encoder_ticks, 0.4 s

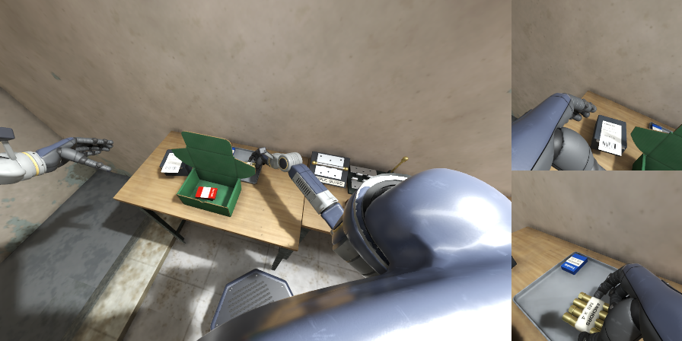R joints 70 27 -74 84 44 -42 31, 568 -227 60, 24 59 -77, 93 -38 0, 33, tips 14 11 124, 15 75 125, 6 44 64, -10 41 58, -22 41 52. L joints 54 65 -60 72 92 -63 19, 619 229 293, -1 -74 -67, -100 0 0, 96, tips 15 12 123, 21 -106 124, 4 -106 125, -13 -107 122, -28 -104 102. Torso joints 652. Base. Camera 102 -32 685, 54 -26 -80, -43 -90 0
2848,2360,1201,3004,2549,1574,2406,33,14,11,124,15,75,125,6,44,64,-10,41,58,-22,41,52,2661,2793,1370,2866,3100,1334,2267,96,15,12,123,21,-106,124,4,-106,125,-13,-107,122,-28,-104,102,652,0,0,2048

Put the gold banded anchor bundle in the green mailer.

3004,2350,1175,3177,2539,1376,2400,19,16,26,123,17,59,122,6,45,62,-11,42,56,-21,41,52,2661,2792,1370,2867,3100,1334,2266,96,15,12,123,21,-106,124,4,-106,125,-13,-107,122,-28,-104,102,652,0,0,2048
